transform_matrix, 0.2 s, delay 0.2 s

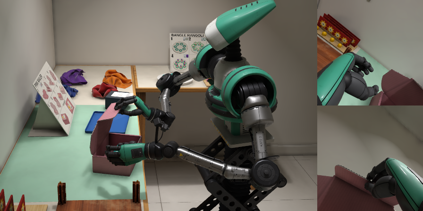R 492 -57 1039, 98 0 -19, 19 1 98, 0, tips 16 42 123, 21 54 125, 2 52 126, -13 51 123, -27 51 109. L 522 165 977, 48 -84 -26, -87 -49 0, 36, tips 15 -21 124, 21 -72 126, 4 -72 125, -13 -73 122, -27 -74 110. Base. Camera 628 1630 1688, -17 -92 -35, -99 17 3
right matrix: 0.002 0.191 0.982 0.492 1.000 0.006 -0.003 -0.057 -0.006 0.982 -0.191 1.039; gripper: 0.000; thumb: 0.016 0.042 0.123; index: 0.021 0.054 0.125; middle: 0.002 0.052 0.126; ring: -0.013 0.051 0.123; little: -0.027 0.051 0.109
left matrix: 0.126 -0.870 0.476 0.522 -0.225 -0.492 -0.841 0.165 0.966 -0.001 -0.258 0.977; gripper: 0.036; thumb: 0.015 -0.021 0.124; index: 0.021 -0.072 0.126; middle: 0.004 -0.072 0.125; ring: -0.013 -0.073 0.122; little: -0.027 -0.074 0.110
base: 0.000 0.000 0.000

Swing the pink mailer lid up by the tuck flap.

right matrix: 0.002 0.096 0.995 0.494 1.000 -0.007 -0.001 -0.059 0.007 0.995 -0.096 1.013; thumb: 0.019 0.079 0.101; index: 0.019 0.034 0.114; middle: 0.005 0.037 0.117; ring: -0.011 0.042 0.119; little: -0.027 0.049 0.109
left matrix: 0.128 -0.870 0.476 0.524 -0.226 -0.492 -0.840 0.164 0.966 0.000 -0.260 0.977; little: -0.027 -0.075 0.110
